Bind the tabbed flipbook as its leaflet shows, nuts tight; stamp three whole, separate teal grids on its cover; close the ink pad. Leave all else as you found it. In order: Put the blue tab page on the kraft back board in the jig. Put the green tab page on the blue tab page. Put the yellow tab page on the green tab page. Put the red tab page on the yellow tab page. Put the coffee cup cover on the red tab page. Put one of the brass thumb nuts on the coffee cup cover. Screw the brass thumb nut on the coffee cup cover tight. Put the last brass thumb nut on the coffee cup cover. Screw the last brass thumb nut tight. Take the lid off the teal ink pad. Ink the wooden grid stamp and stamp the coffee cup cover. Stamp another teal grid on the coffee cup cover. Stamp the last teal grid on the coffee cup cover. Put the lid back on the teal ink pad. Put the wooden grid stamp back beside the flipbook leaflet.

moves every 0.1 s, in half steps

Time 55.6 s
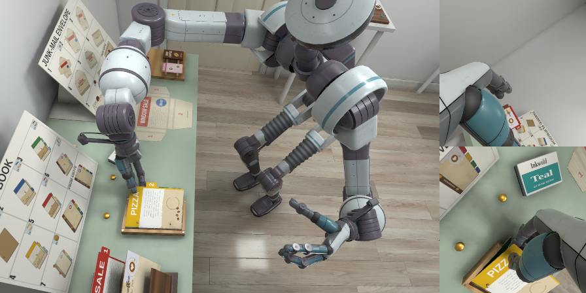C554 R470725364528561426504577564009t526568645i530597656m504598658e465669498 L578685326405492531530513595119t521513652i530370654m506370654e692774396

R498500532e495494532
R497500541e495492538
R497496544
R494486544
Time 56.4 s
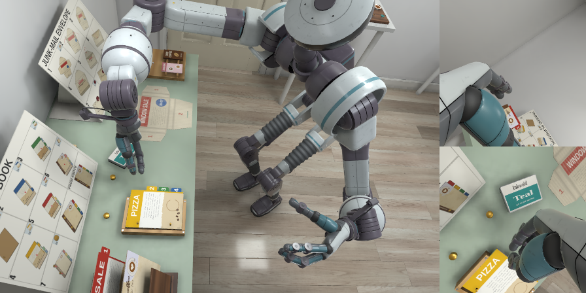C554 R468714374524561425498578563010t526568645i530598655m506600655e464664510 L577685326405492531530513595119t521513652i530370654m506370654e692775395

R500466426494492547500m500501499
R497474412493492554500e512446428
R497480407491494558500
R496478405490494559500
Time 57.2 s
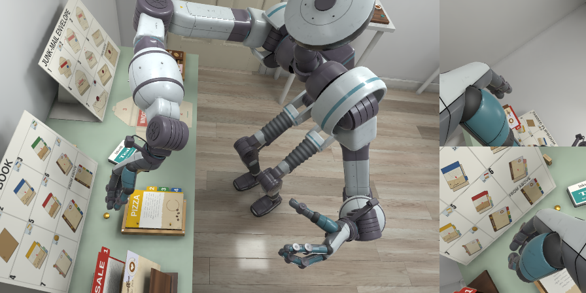C554 R466705338486556418436558551011t526568645i529599655m505601655e471648480 L578685326405492531530513595119t521513652i530370654m506370654e692775395

R496482405490494559500
R497484409491494558500e541482409
R498486425491496546500
R498488445493496534500
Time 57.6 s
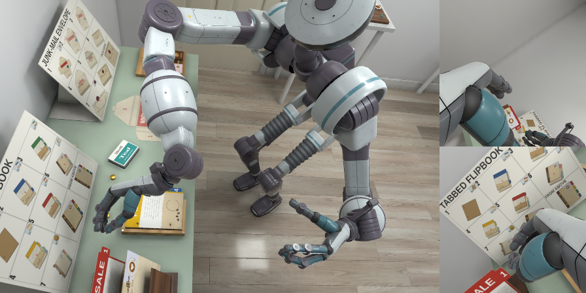C554 R465701321473545415418535545011t526568645i529599655m505601655e479644463 L578685326405492531530513595119t521513652i530370654m506370654e692775395

R497496473495498518500
R497500491497500508500
hold
R501500499
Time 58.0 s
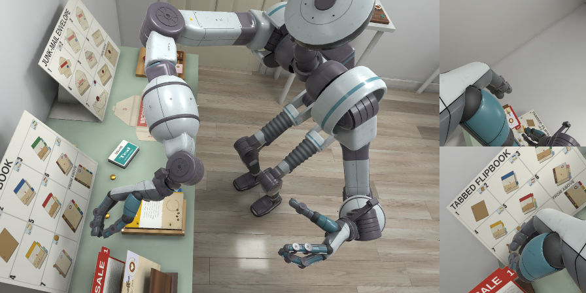C554 R464701319471542414415531544011t526568645i529599655m505601655e481645460 L577685326405492531530513595119t521513652i530370654m506370654e692775395

hold
Ri500498500m500492500
hold
hold
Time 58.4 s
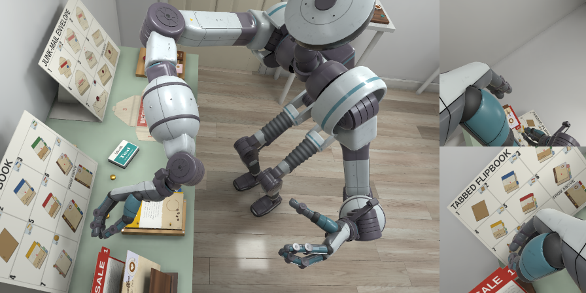C554 R464701319471542414416531544008t526568645i529598655m505595655e481645459 L578685326405492531530513595119t521513652i530370654m506370654e692775395

hold
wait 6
R500506486
R501510472
R504514458500498500500
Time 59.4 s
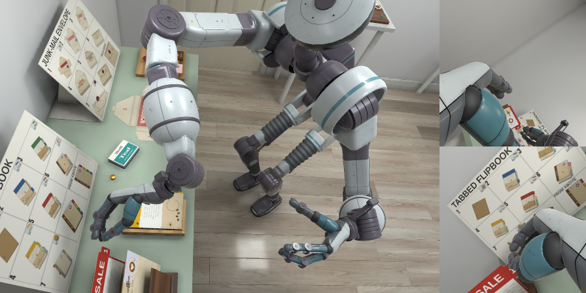C554 R464702316471542414416531544006t526568645i529598655m505593655e482646457 L577685326405492531530513595119t521513652i530370654m506370654e692775395

R504514455
R506512456
R505510465
R505506470
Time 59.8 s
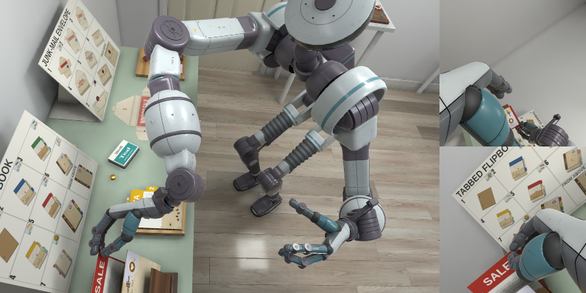C554 R465704308471542414415531543006t526568645i529597655m505593655e485649450 L577685326405492531530513595119t521513652i530370654m506370654e692775395

R505504479
R502502487
hold
hold
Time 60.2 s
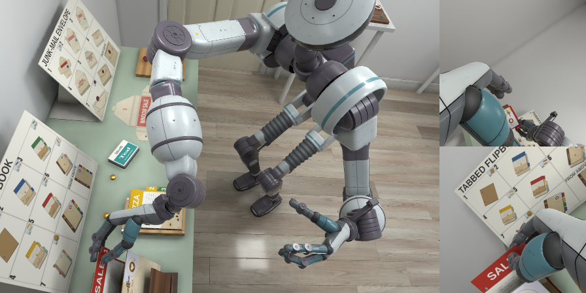C554 R466705305471541414415531543006t526568645i529597655m505593655e487651447 L578685326405492531530513595119t521513652i530370654m506370654e692775395

hold
R500500500i501493501m500493502
Ri501494502
Ri501494501m500493501
Ri500492501m500490499
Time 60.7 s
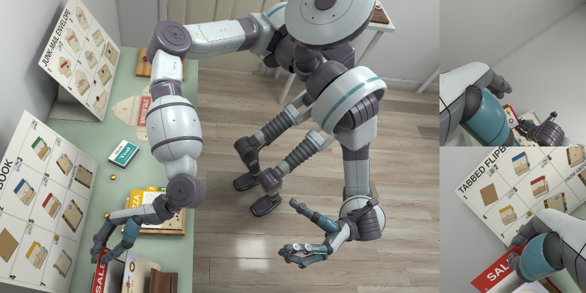C554 R466705305471541414415531543000t526568645i530592656m506586657e487651447 L578685326405492531530513595119t521513652i530370654m506370654e692775395

Ri500491500m500490499
Rt500500499i500490499m500490498
Rt500502498i500488498m500488496
Rt500504497i499487497m501489496
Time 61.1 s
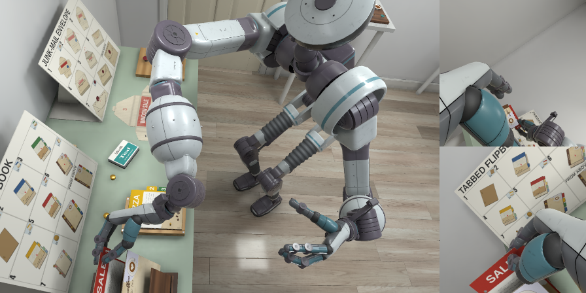C554 R466704305471541414415531543000t526565646i530581656m505580656e487651447 L577685326405492531530513595119t521513652i530370654m506370654e692775395

Rt501508496i499487497
Rt501511495i499487496
Rt500512495i499487496
hold
hold
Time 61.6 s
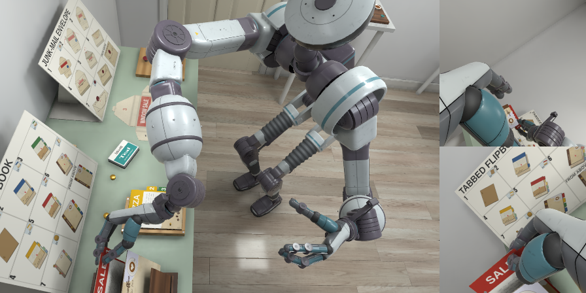C554 R466704305471541414415531543000t525565646i530578655m506579656e487650447 L578685326405492531530513595119t521513652i530370654m506370654e692775395

R497496500497498497500
R492490500497494494500
R483482505495490491500
R478472509493488490500
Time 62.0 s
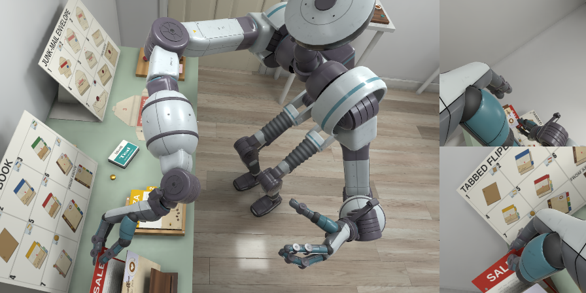C554 R464702305477540411414535538000t525565646i529579655m506578656e485650450 L578685326405492531530513595119t521513652i530370654m506370654e692775395

R475464523493492493500
R478460535496494496500
R483464552e475470561
R485470569e472470570
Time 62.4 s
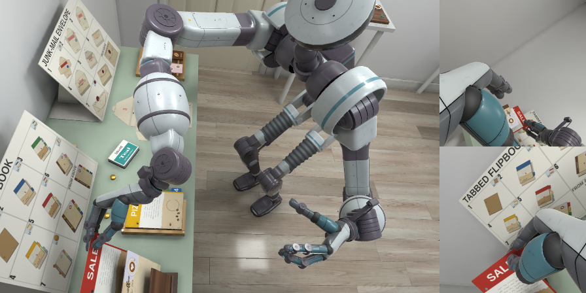C554 R460695313481538409414538534000t525565646i529579655m506578656e480647460 L578685326405492531530513595119t521513652i530370654m506370654e692774395

R487480589e469470584
R488488601
R488490607501500499500
R491496604503500494500
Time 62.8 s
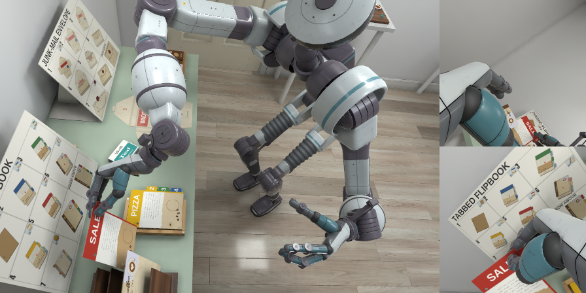C554 R458692333481539410414539534000t525565646i529579655m506577656e473642479 L578685326405492531530513595119t521513652i530370654m506370654e692774396

R500502591505502482500
R507512575509504469500e488488566
R514522561513506458500
R518526554516508452500
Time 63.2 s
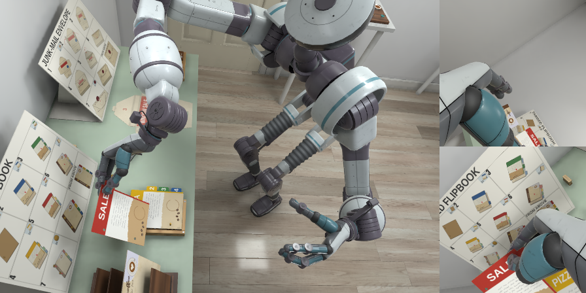C554 R460695348488547413426554540000t525565646i529579655m506577656e470641493 L578685326405492531530513595119t521513652i530370654m506370654e692775395

R521528552517510448500
R521528552519508447500
R518530552517508445500e492516529
R520532550516508447500e492520527
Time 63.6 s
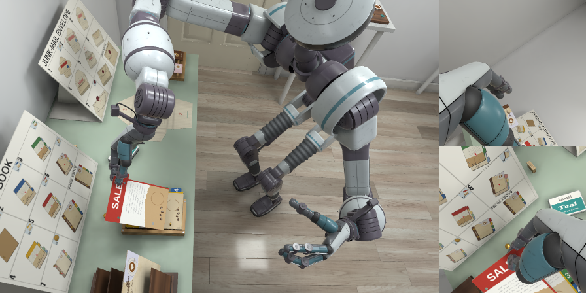C554 R464701359501559419452571551000t525565646i529579655m506577656e468643500 L578685326405492531530513595119t521513652i530370654m506370654e692775395

R520530550517508448500e492524524
R521532552519506447500e491534522
R518532549517506448500e491536520
R514538544514506454500e491540517
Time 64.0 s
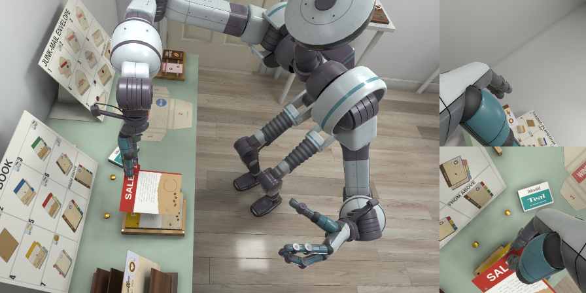C554 R469708370518564426481577562000t525565646i529579655m506577656e466649505 L578685326405492531530513595119t521513652i530370654m506370654e692775395

R510550531510504466500e493540512
R508558517506502480500
R503550506
R501540501502500496500
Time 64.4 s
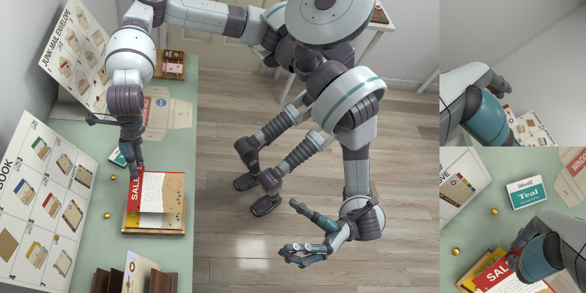C554 R470718373524564427492576565000t525565646i529579655m506577656e465656507 L578685326405492531530513595119t521513652i530370654m506370654e692774396

R500522500
hold
hold
hold
R500500489501498504500
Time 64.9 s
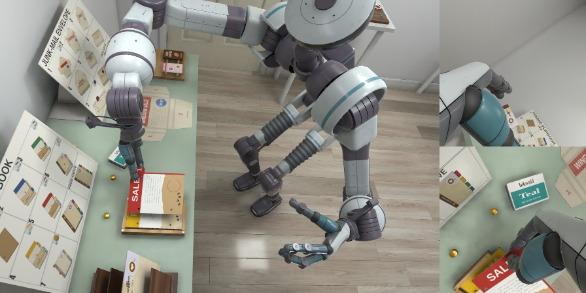C554 R470719373525564427492576565000t525565646i529579655m506577656e465658507 L578685326405492531530513595119t521513652i530370654m506370654e692774396

R502502476500498508500
R505506462498496513500
R506508459498496516500
R504510466498496513500
